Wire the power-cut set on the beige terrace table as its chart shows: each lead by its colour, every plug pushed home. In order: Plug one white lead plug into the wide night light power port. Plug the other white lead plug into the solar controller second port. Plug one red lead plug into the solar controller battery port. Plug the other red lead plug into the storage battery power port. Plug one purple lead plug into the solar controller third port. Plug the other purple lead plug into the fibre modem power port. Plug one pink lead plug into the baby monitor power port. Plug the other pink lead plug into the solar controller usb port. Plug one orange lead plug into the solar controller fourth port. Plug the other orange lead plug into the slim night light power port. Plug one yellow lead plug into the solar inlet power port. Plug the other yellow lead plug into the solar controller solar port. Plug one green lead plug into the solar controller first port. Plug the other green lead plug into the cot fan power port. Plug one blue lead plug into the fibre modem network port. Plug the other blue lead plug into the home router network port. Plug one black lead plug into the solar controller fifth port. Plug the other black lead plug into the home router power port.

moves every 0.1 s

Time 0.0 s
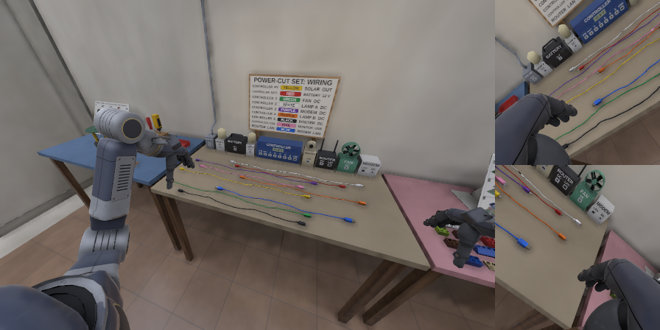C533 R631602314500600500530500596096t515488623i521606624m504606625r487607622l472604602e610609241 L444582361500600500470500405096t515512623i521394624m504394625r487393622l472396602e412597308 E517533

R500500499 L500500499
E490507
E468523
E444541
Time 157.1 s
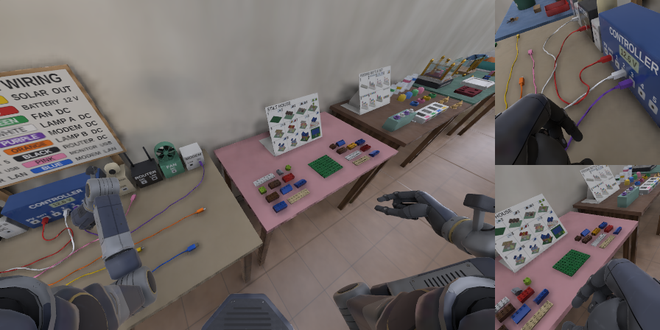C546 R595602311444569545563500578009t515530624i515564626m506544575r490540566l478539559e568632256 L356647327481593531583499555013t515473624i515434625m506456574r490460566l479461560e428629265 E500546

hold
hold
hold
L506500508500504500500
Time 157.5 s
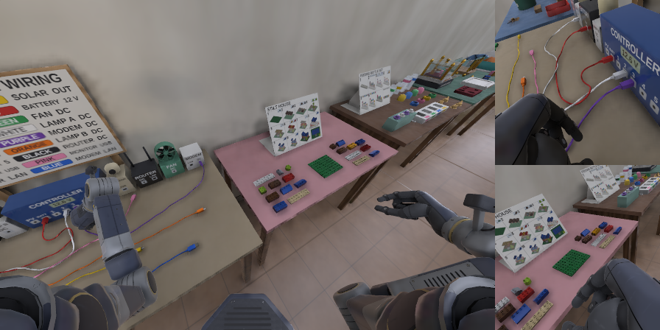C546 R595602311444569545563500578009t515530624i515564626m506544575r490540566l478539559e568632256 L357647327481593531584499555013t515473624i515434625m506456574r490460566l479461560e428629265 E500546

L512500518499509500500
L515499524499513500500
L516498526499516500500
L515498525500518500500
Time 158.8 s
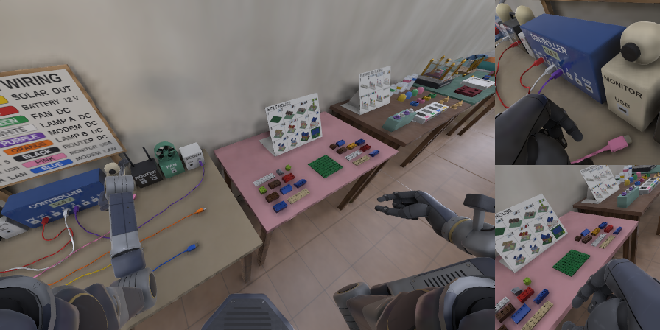C546 R595602311444569545563500578009t515530624i515564626m506544575r490540566l478539559e568632256 L369651346496594534599500512013t515473624i515434625m506456574r490460566l479461560e428629264 E500546

hold
hold
L499499499
L499498499
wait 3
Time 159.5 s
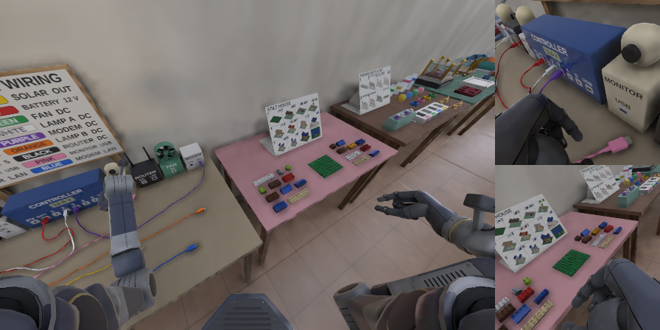C546 R595602311444569545563500578009t515530624i515564626m506544575r490540566l478539559e568632256 L369650346496594534599500512013t515473624i515434625m506456574r490460566l479461560e428629264 E500546

L498506507
L495513515
L494517520
L493519520
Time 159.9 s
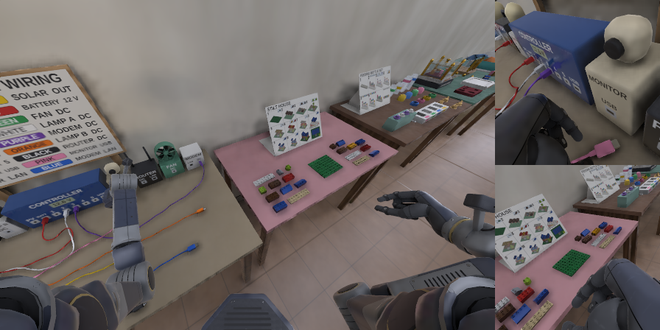C546 R595602311444569545563500578009t515530624i515564626m506544575r490540566l478539559e568632256 L367656353496594534599500512013t515473624i515434625m506456574r490460566l479461560e426627268 E500546

L495518515
L497516509
L499512503
L500509500
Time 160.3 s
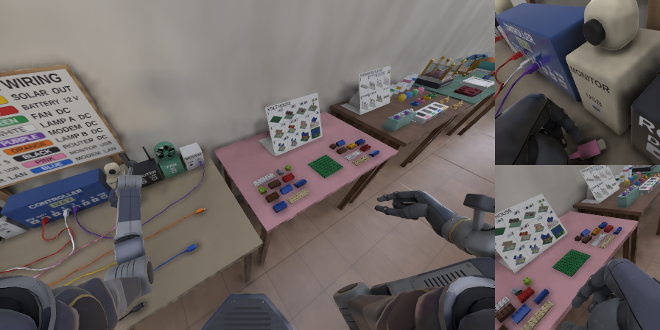C546 R595602311444569545563500578009t515530624i515564626m506544575r490540566l478539559e568632256 L365663357496594534599500512013t515473624i515434625m506456574r490460566l479461560e425626271 E500546

L500505499
L500502499
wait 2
Lt500495500i500504500
hold
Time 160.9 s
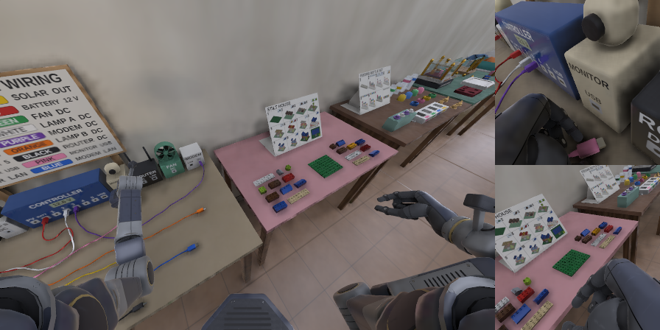C546 R595602311444569545563500578009t515530624i515564626m506544575r490540566l478539559e568632256 L365663357496594534599500512012t515473624i515434625m506456574r490460566l479461560e425626271 E500546

hold
Lt499495500i500504500
Lt499495500i500504500
Lt499495500i500504500
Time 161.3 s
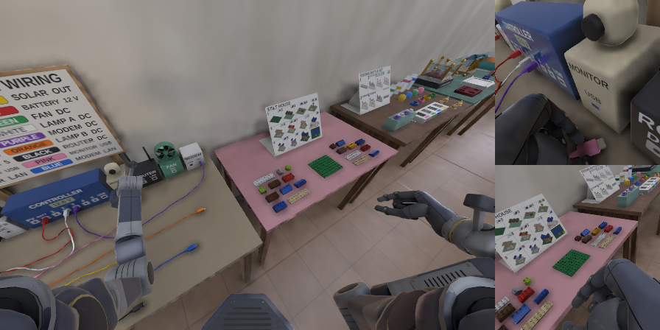C546 R595602311444569545563500578009t515530624i515564626m506544575r490540566l478539559e568632256 L365663357496594534599500512006t516469625i515439625m506456574r490460566l479461560e425626271 E500546

Lt500495498i501503499
Lt501488496i502510496m500500497r500500498l500499498
Lt501481493i503517493r500500497l501500497
Lt501480493i503518493m500500497
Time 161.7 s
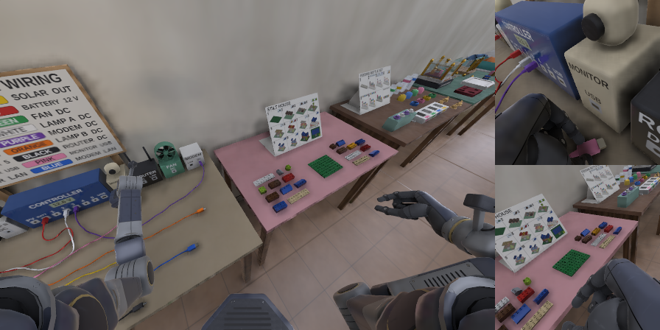C546 R595602311444569545563500578009t515530624i515564626m506544575r490540566l478539559e568632256 L365663357496594534599500512004t516467624i516440625m506456572r490460565l479461558e425626271 E500546

Lm500500497r500500497l501499497
Lm500500497r500500497l501500497
Lm500500497
Lm500500497r500500497l500500498
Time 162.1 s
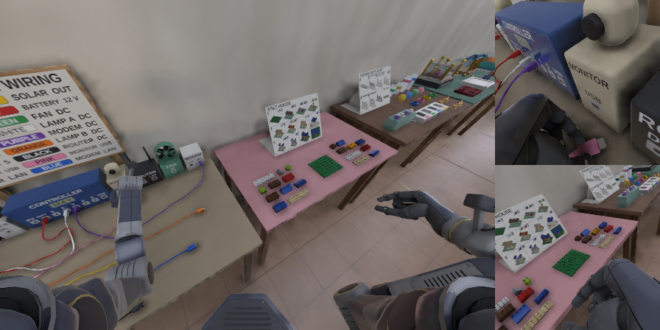C546 R595602311444569545563500578009t515530624i515564626m506544575r490540566l478539559e568632256 L365663357496594534599500512003t516467624i517440625m506456569r490460561l479461555e425626271 E500546

hold
L500498498m500500497r500499497l500500498
L500493497
L502485496t502484495i502515495m500500497r500499498l500499498
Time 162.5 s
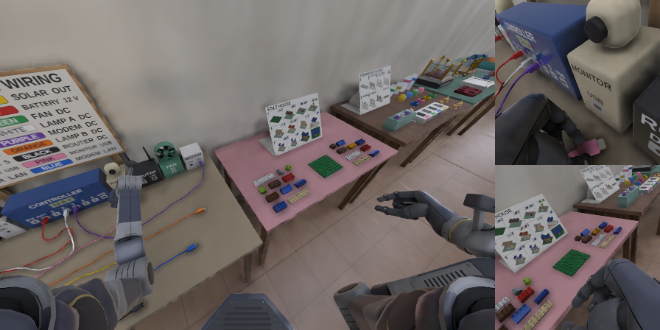C546 R595602311444569545563500578009t515530624i515564626m506544575r490540566l478539559e568632256 L366662356496594534599500513003t515466624i517440625m506456566r491459558l479461553e426626270 E500546

L505479495501498501500t502490497i501509497m500500497r499499498
L509475495501493500500t502492498i500507498
L514473496501488500500m500499498r499499499l500499499
L515476498501485500500t501491497i501509497r500499499
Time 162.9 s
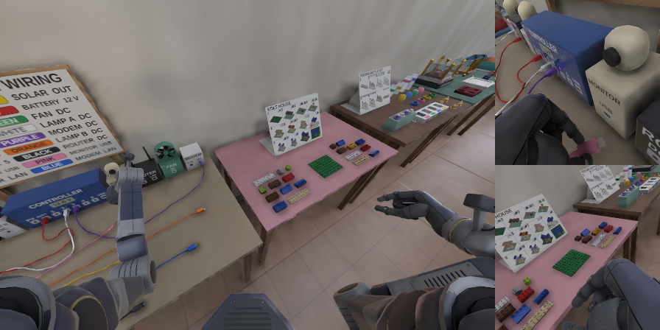C546 R595602311444569545563500578009t515530624i515564626m506544575r490540566l478539559e568632256 L370651354491594534597500525005t516467624i516439625m506455562r490458556l478459551e427626272 E500546

L512482499500483500500t501488496i501511496
L506491499500482499500t501486496i502513496r500499499l500499500
L500499499501482499500t501489497i501511497
L493506499501485500500t501492498i501508498
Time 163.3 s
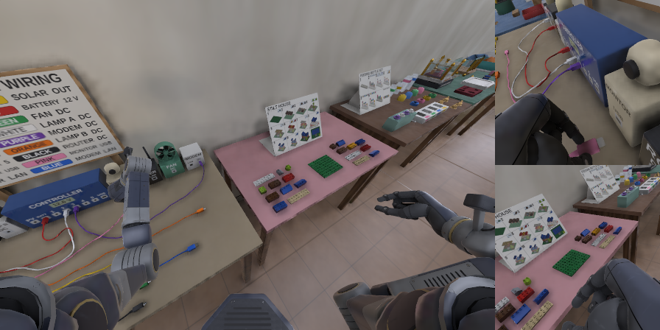C546 R595602311444569545563500578009t515530624i515564626m506544575r490540566l478539559e568632256 L371648354483593532587499549004t516466624i515439625m506455562r490457556l478458551e427623278 E500546

L486511499501488500500
L483514499500492500500
L484513499
L487511499
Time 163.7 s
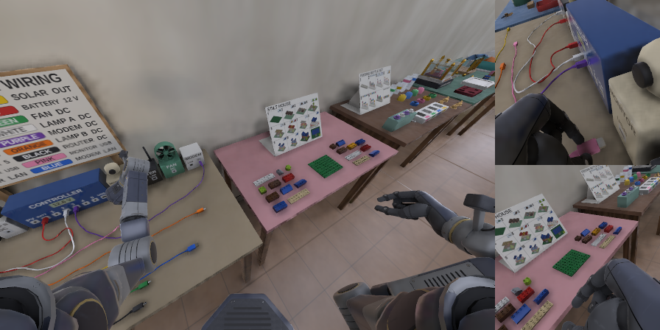C546 R595602311444569545563500578009t515530624i515564626m506544575r490540566l478539559e568632256 L364654354480593530582499557005t516467624i515439625m506455562r490457556l478458551e425620282 E500546

L490508499
L494505499
hold
hold
hold
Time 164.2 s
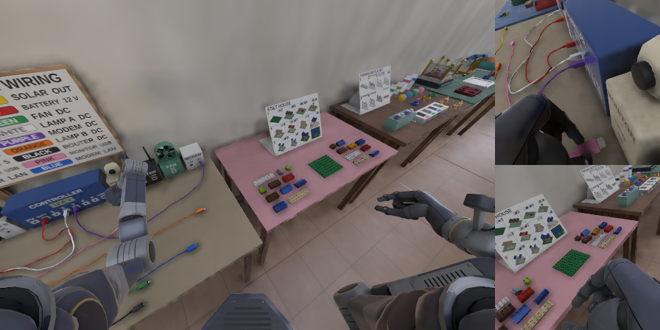C546 R595602311444569545563500578009t515530624i515564626m506544575r490540566l478539559e568632256 L362656354480593530582499557005t516467624i515439625m506455562r490457556l478458551e424619282 E500546

L498499503501501499500
L496499506501503499500
L495499508500503499500
L495499507500503499500
